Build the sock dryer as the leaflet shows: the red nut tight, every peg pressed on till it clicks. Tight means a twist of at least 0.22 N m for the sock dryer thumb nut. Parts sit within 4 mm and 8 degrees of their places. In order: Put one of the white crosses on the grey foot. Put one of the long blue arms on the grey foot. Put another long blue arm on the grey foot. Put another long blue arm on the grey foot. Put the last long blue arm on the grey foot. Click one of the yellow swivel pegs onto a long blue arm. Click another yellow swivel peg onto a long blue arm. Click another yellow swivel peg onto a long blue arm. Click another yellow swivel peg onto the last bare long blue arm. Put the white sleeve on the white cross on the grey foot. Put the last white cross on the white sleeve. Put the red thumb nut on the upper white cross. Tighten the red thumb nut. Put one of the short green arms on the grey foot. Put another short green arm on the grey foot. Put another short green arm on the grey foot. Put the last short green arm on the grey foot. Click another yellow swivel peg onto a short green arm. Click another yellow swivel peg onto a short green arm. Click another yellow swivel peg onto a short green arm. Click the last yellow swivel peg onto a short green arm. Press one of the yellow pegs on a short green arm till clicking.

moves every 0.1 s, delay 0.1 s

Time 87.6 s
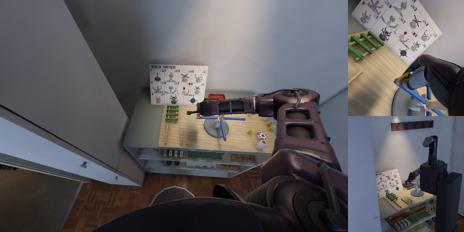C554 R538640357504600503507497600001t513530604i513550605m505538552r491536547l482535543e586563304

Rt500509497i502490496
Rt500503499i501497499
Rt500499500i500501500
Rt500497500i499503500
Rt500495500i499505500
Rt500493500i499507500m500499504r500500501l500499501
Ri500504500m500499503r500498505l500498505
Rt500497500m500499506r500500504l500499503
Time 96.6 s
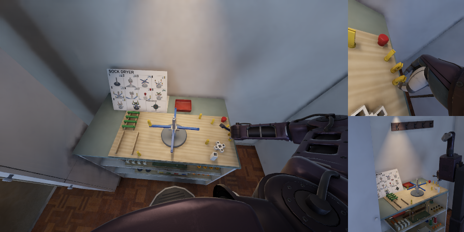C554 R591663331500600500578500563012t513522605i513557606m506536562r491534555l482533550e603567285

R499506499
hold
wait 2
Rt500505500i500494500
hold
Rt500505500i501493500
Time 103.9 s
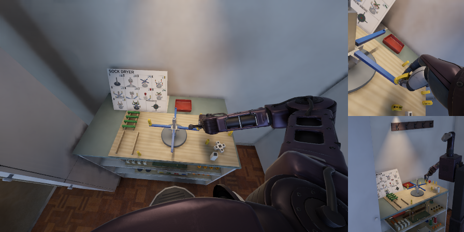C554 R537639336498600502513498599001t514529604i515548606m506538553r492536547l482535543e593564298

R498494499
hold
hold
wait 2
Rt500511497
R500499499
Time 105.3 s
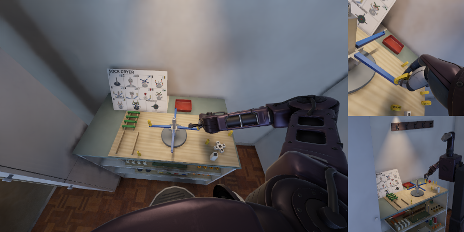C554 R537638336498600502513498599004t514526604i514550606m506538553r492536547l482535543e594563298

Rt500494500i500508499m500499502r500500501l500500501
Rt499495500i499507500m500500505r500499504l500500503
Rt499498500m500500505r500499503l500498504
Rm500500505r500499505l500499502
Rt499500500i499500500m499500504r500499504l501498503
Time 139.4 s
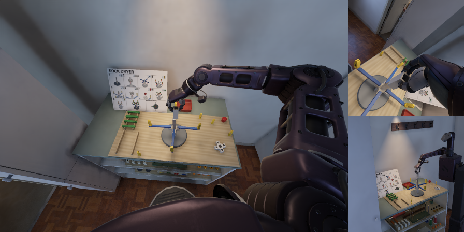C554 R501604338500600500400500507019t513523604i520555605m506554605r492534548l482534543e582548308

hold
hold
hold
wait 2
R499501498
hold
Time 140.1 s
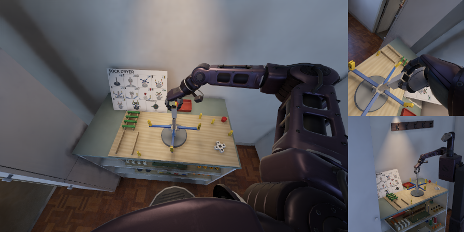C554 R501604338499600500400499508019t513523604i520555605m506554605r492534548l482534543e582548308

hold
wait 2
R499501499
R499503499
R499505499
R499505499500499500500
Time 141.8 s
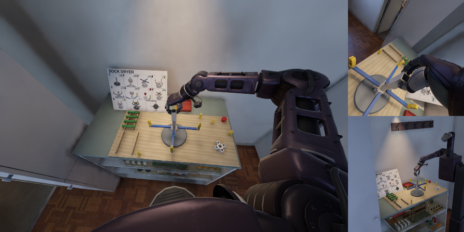C554 R501611338498600501400498506019t513523604i520555605m506554605r492534548l482534543e581552309

hold
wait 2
R499502498
R499506498
R499512499
R499518499
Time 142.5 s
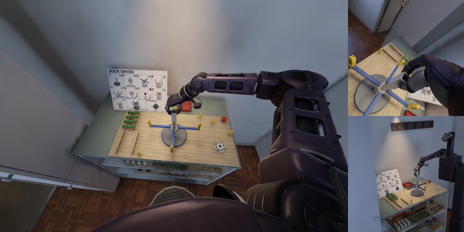C554 R501614338499600501400498506019t513523604i520555605m506554605r492534548l482534543e581553309

R499525499e496510502
R499529499e495513502
R499529499e496514501
R499527498e496513501
R499522498
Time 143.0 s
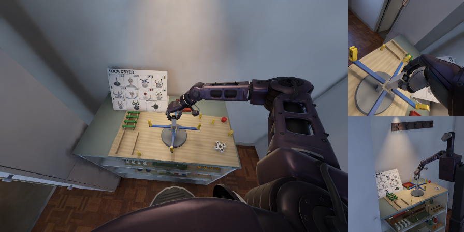C554 R501628338499600500400499506019t513523604i520555605m506554605r492534548l482534543e579560310

R499516499
R500510499
R499505499
hold
hold
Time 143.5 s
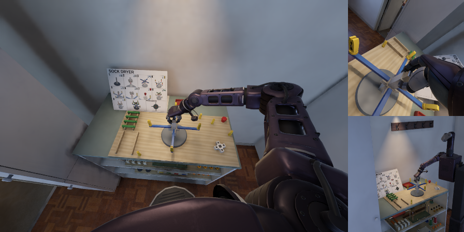C554 R501633338498600501400498506019t513523604i520555605m506554605r492534548l482534543e578562310

hold
Rt501509498i499496499m500495498r500501500
Rt501500500i500500501m500499500r500500499
Rt500498500i500502500m500502500r500499500
Rt500496500i500504500m500504500r500499500
Rt500493500i500508500m500509500r500500502l500500501
Rr500500503
Rt500497500i500504500m500504500r500500506l500499504
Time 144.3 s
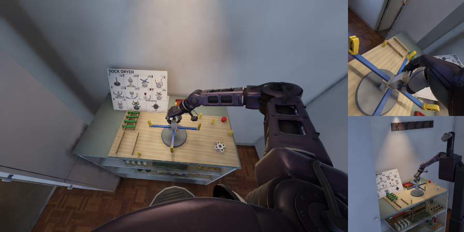C554 R501633338499600501400498506031t513517605i520561606m506561606r492534549l482534544e578562310

Rl500499503
hold
Rr500500502l500500501
Rl501500501
R499499499l501500503
R499496499
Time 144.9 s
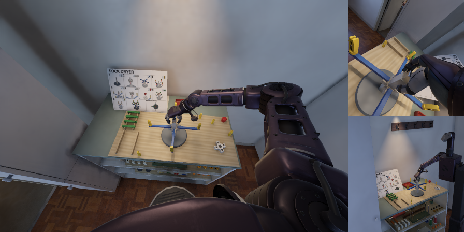C554 R501633338498600501400498506035t513515605i520563605m506563606r492534555l482533548e578562310

R499492499r500500501
R500484499
R500475498
R502466497500499500500
R507461496
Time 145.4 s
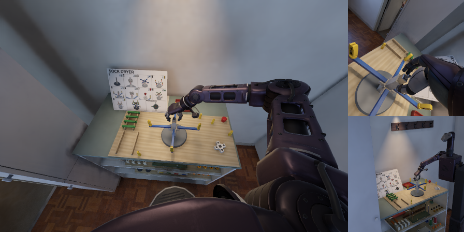C554 R501623338498600501400498505035t513515605i520563605m506563606r492534556l482533550e580558309

R516464494499498500500e518483489
R526473491500496500500e523487484
R535488488500495500500t500489500i500511500m500511500e527495479
R543504486500494499500t500479500i500520500m500521500e530503474
R548517485499493499500i500518500
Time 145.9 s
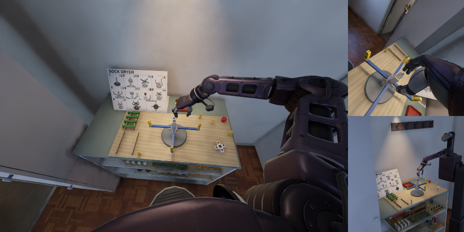C554 R515614334498600501400498499055t512505605i520574606m506574606r492534556l482533550e592553301

R550526484499493499500i500511499
R549531484500493499500
R548532484500494499500
R548532485500494499500
R549533485500494499500
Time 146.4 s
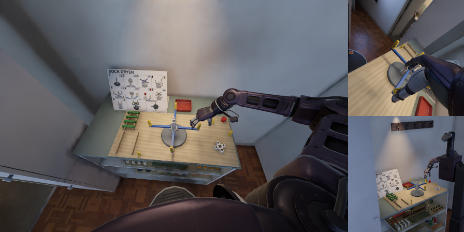C554 R540628327499600500401499488077t512494605i520585605m506584606r492534556l482533550e603559287

R548533485500493499500
R548534485500493499500
R544535486500494499500
R539535488500495500500
R532534490500495499500e498508501
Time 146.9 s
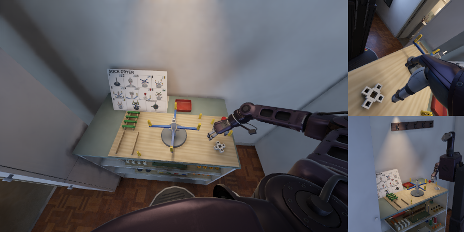C554 R563646320499600500403499478077t512494605i520585605m506584606r492534556l482533550e607563280

R523530492500496499500
R514523496
R507517497
R502510499
R499504499
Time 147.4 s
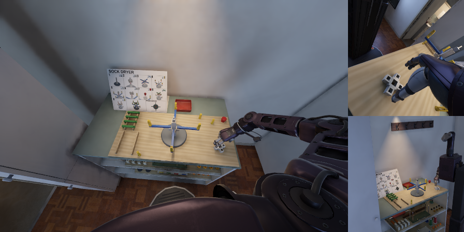C554 R571657318500600500403500474077t512494605i520585605m506584606r492534556l482533550e605567281

hold
hold
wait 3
R498499501
hold
hold
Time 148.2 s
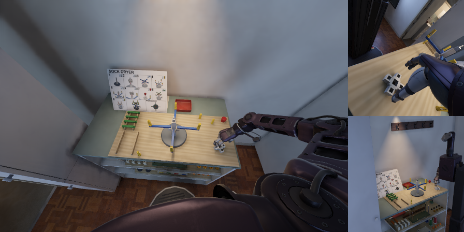C554 R570657318500600500403500474077t512494605i520585605m506584606r492534556l482533550e605567282

hold
R499502499
R500506499500499500500
R500512500
R500517500
R499521500
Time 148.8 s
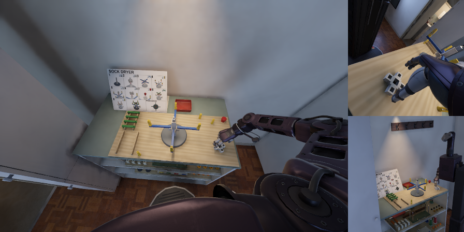C554 R571660318500600500404500473077t512494605i520585605m506584606r492534556l482533550e603570283

R499522499
R499520499
R499515499
R499509500
hold
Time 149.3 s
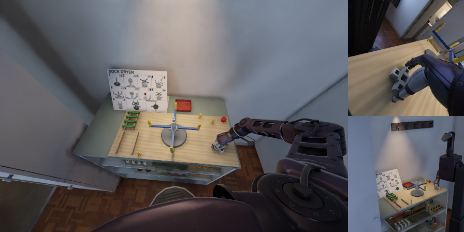C554 R571670318500600500404500473077t512494605i520585605m506584606r492534556l482533550e600576285

R499501500
hold
Rt500505500i500494500m499496500
hold
Ri500495500m500496500
Rt500503500i500495500m500496500
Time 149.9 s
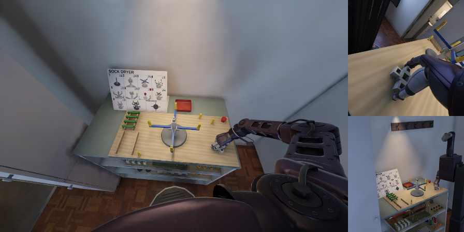C554 R571671318500600500404500473068t513499605i520579605m505581606r492534556l482533550e599576286

Rt500504500i500494500m500496500
Rt500504500i500494500m500496500
Rt500499500i500500501m500495500
Ri500501500
Rt500506500i500496500m500499499
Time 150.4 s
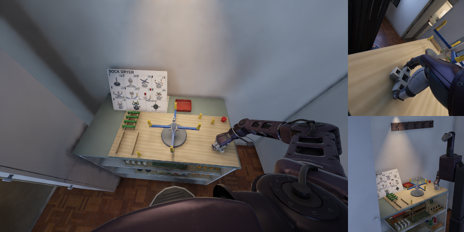C554 R571671318500600500404500473065t512498604i520576605m505575606r492534556l482533550e599576286

Rt501518500i499491499m500496499r500500498l500500498
Rt501527499i499487500m500491499
Rt501527499i499486500m500488499r500500497
Rt501527498i499485499m500487498l501500498
R499499499i499484499r500500498
R497496500r500500498l500500498
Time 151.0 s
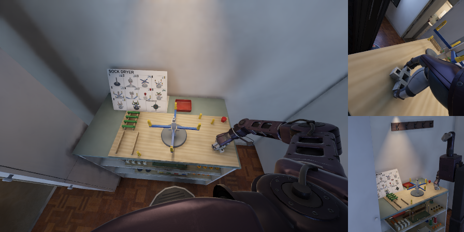C554 R571671318500600500404500473060t512502605i520575605m505575605r492534552l483533547e599576286

R494491501500501500500r500500498l500500498
R489483502e504487502
R484475503500502500500t502527498r499500498l500500498
R478466506500503500500
R474458507500504500500
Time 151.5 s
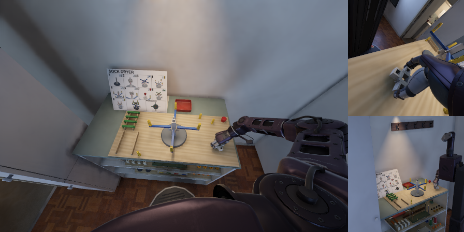C554 R566663319500600500403500475061t512501605i520575605m505575605r492533550l482533545e602569285

R470452508500504500500r500501498l500501499
R468450508500504500500
R466449509500505500500
R465451509499505501500
R461454510499505501500e497485508
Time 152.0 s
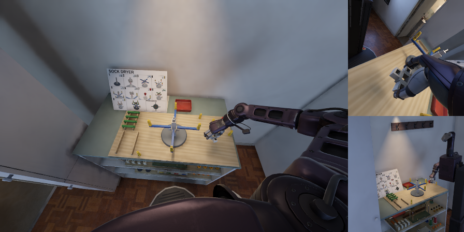C554 R551639324501600501401501483061t512501605i520575605m505575605r492534548l482534543e605560284

R458459511500505500500e492486515
R454465513500506500500
R450470514500507500500
R446474515500508501500
R445479515500508501500
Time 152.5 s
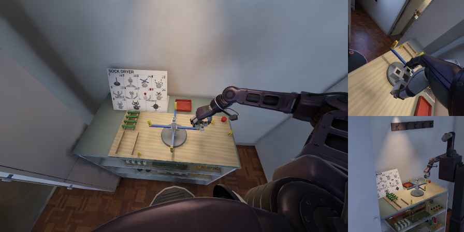C554 R527619331500600500400500494061t512501605i520575605m505575605r492534548l482534543e597554295

R447485514500508501500e469492531
R450491514500507500500e468491529
R458496511500506500500e470494524
R466500508500505500500e475498518
R477502505e484499511
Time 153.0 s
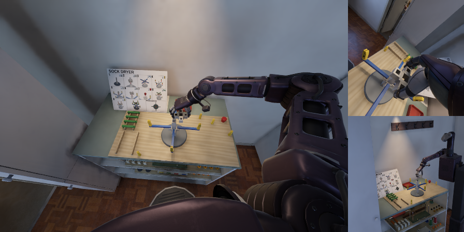C554 R506616337500600500400500505061t512501605i520575605m505575605r492534548l482534543e583552308

R486503503501502501500t503527498m499488499r500501499l500501499
hold
hold
hold
hold
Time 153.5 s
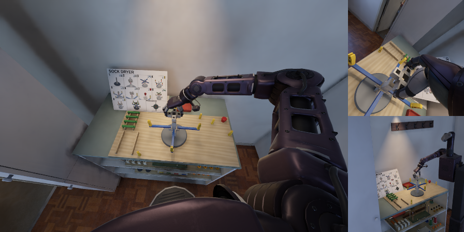C554 R501617338499600500400499507061t513501605i520575605m505575605r492535547l482535543e580552310

hold
hold
hold
R499500498
Rt500527498r500501500
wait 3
R499501499500500499500
R499503499
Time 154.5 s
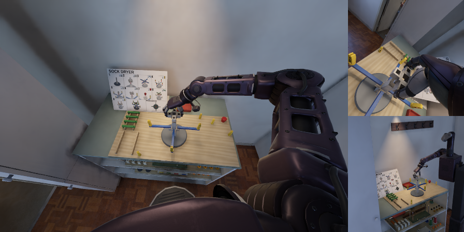C554 R501617338500600500400500507061t512501605i520575605m505575605r492536547l482535543e580552310

R499504499
R499505499
R499505499499500499500
R499505499
R498505499
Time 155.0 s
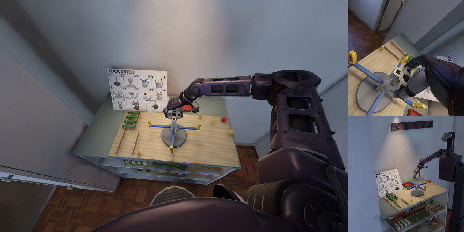C554 R501620338501600499400501507061t512501605i520575605m505575605r492536547l482535543e579553310

R498506498
R499506498
R499506499
R499505499
R499505499
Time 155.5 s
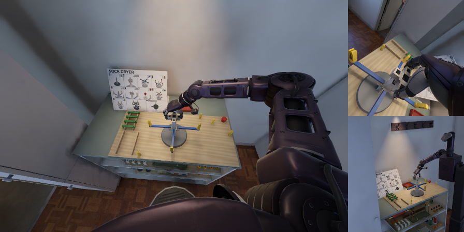C554 R501623338501600499400501507061t512501605i520575605m505575605r492536547l482535543e578555311

R499506499
R499506499
R499506498
R499505498
R499505499
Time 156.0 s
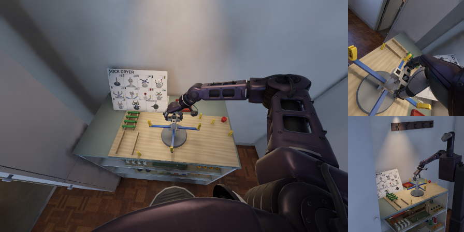C554 R501626338501600499400501507061t512501605i520575605m505575605r492536547l482535543e578557311

R499505499
R499504499
hold
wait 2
Rt501513500i499492500m500494500
Rt500499500i500499500m500499500
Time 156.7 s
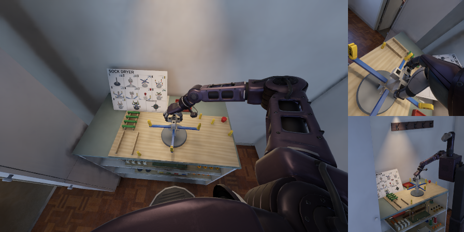C554 R501628338501600499400501507063t512499604i520575605m505575605r492536547l482535543e577558311

Rt500498500i500502500m500502500
Rt500497500i500504500m500504500
Rt500495500i500509500m500509500r500500501l500500501
Rt500495500m500507500r500497503l501497503
Rt500498500i500504500r500498505l500499504
Rr500499503l501498503
Rr500500502l500500504
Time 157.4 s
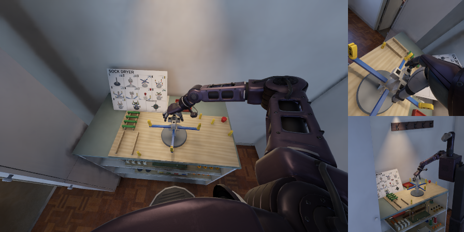C554 R501628338501600499400501507077t512494604i520584605m505584605r492534551l482533546e577558311

Rr500500502
R499497499
R500492498r500500502l500500501
R502484499500501498500r500500502
R506476501500504496500l501500501
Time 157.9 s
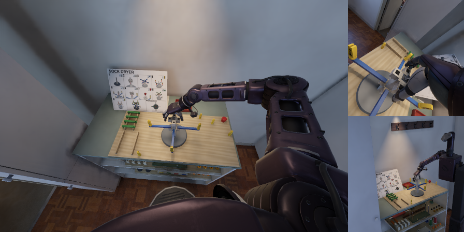C554 R501625338502600499400502508076t512495604i520584605m505584605r492534554l482533549e578556311

R514472505499509492500r500500502
R523473507498515488500e506471496
R532481511496520486500t500512500i500488500m500489500e506472495
R540494514495525485500
R546508516495528487500t500510500i500489500m500489500
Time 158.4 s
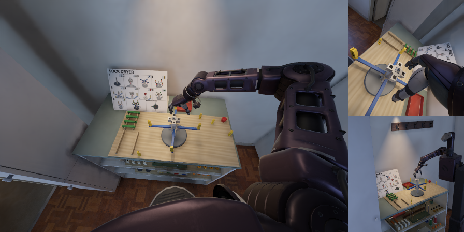C554 R512615342517598493406518529064t512501605i520577606m505578606r492534556l483533550e581544309

R549518517496529490500
R551525517497530494500t500504500i500496500m500495500
R551528516499530498500t500504500i500497500m500496500
R552528516502530501500e519510485
R552528516504530502500t500503500i500498500m500498500r500500499e519513485
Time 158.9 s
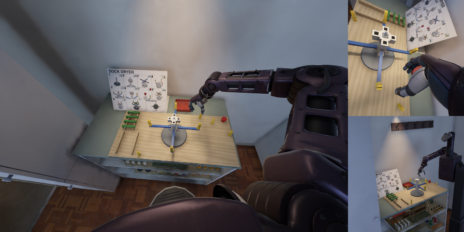C554 R537625350520595477435531570046t512509605i520568605m505568606r492534556l483533550e589548303

R551527516506530502500t501510499i500494500m500494499r500500498l500500498
R552528515507530502500t500503500i500498500m500498500r499500500l500499500
R552528515508530502500t500498500i500502500m500501500r500500501
R551528515509530502500r500500501l500500501
R551528514511530501500i500502500
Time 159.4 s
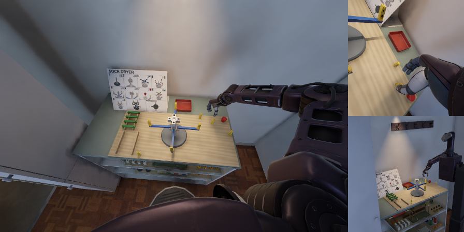C554 R563639359504598480478520595040t513513605i520566606m505566605r492533555l482532550e596556296

R550528514512530500500
R545527513511527499500
R538525511510523498500
R528519508507517498500
R517513505505511499500
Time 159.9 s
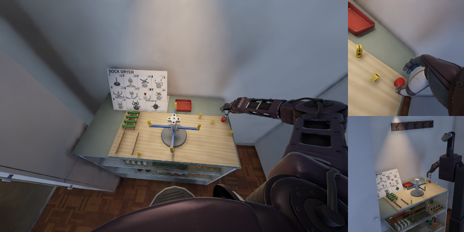C554 R585653366499600497523504597043t512511605i520568606m505567605r492534556l482533550e596566294

R508508503503506499500
hold
hold
hold
hold
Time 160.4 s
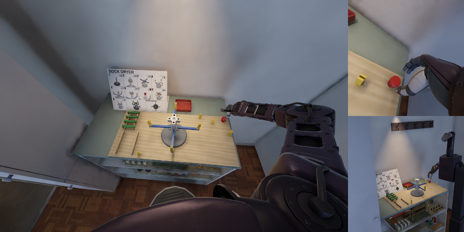C554 R589656367500600500530500595043t512511605i520568606m505567605r492533556l482533550e595569295

R499499499
R499501499
R499504499
R498510500
R498517500
R498522500500501499500
R498520500
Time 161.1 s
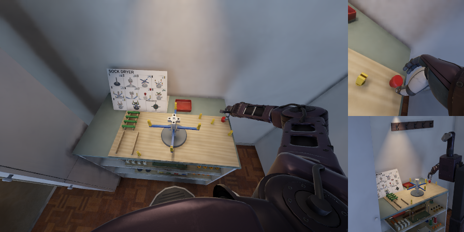C554 R589661368500600500530500595043t512511605i520568606m505567605r492533556l482533550e592573296

R499515499
R499508499501500500500
R499504499
hold
hold
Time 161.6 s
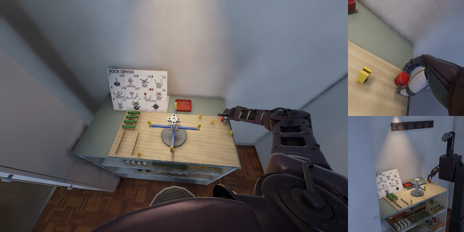C554 R589667368500600500531500595043t512511605i520568606m505567605r492533556l482533550e589577297

hold
Rt500506500i500495500m500495500
hold
Ri500495500m500495500
Rt500505500i500494500m500495500
Rt500505500i500494500m500495500
